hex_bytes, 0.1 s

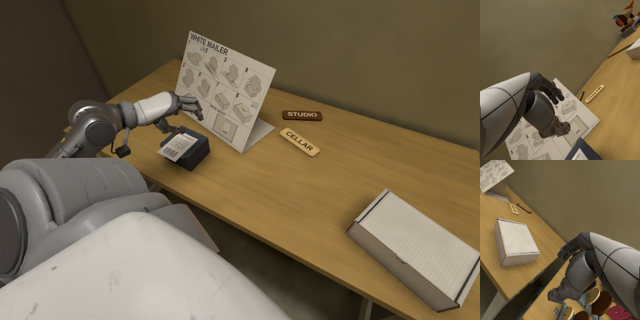R 574 395 -19, 3 97 25, 15 -26 95, 75, tips 11 5 134, 25 96 135, 7 97 135, -12 97 131. L -139 430 501, 44 80 41, -73 58 -36, 48, tips 13 -19 134, 26 -83 135, 7 -83 135, -11 -43 71. Base. Head 49 49. Camera 634, 0 76 65, 100 0 0

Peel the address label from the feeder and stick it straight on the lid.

80080080080080080047580080080080080080080080080080080080080B9227C085979F78E895800800800800800800800800800800800800800800800800800
